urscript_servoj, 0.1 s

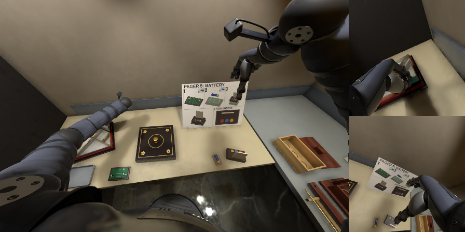R joints 88 35 -53 117 65 -113 67, 493 -127 447, 0 0 -100, 100 0 0, 96, tips 15 -12 123, 21 106 124, 4 106 125, -13 107 122, -28 104 102. L joints 43 43 -52 65 17 -111 137, 500 536 65, -1 32 -95, 55 -79 -27, 0, tips 15 -42 124, 23 -55 125, 6 -54 125, -10 -43 56, -22 -42 51. Torso joints 771. Base. Camera 127 15 678, 63 12 -76, 19 -98 0
servoj([1.5320, 0.6039, -0.9288, 2.0359, 1.1385, -1.9730, 1.1609]) # right
rq_move(0) # right
set_thumb([0.015, -0.012, 0.123]) # right
set_index([0.021, 0.106, 0.124]) # right
set_middle([0.004, 0.106, 0.125]) # right
set_ring([-0.013, 0.107, 0.122]) # right
set_little([-0.028, 0.104, 0.102]) # right
servoj([0.7442, 0.7542, -0.9122, 1.1374, 0.3037, -1.9419, 2.3915]) # left
rq_move(255) # left
set_thumb([0.015, -0.042, 0.124]) # left
set_index([0.023, -0.055, 0.125]) # left
set_middle([0.006, -0.054, 0.125]) # left
set_ring([-0.010, -0.043, 0.056]) # left
set_little([-0.022, -0.042, 0.051]) # left
set_torso([0.771])
set_base([0.000, 0.000, 0.0000])

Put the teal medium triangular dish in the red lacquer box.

servoj([0.7385, 0.7470, -0.9130, 1.1262, 0.2988, -1.9307, 2.3963]) # left
set_thumb([0.017, -0.059, 0.117]) # left
set_index([0.021, -0.046, 0.121]) # left
set_middle([0.005, -0.045, 0.120]) # left
set_ring([-0.010, -0.043, 0.055]) # left
set_little([-0.021, -0.042, 0.051]) # left
